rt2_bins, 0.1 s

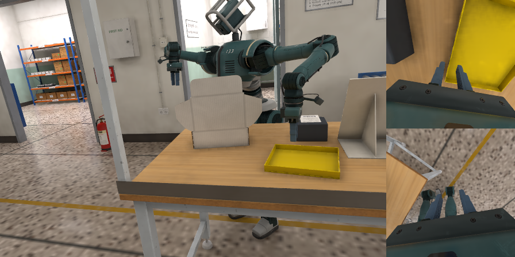R 345 -198 232, 8 1 -100, 5 -100 -1, 41. L 259 603 60, -1 0 -100, 83 56 -1, 28. Base. Camera 1025 1264 414, -44 -85 -28, -87 49 -11

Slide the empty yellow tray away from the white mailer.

0 128 128 128 128 128 128 160 128 128 120 128 128 128 189 128 128 128
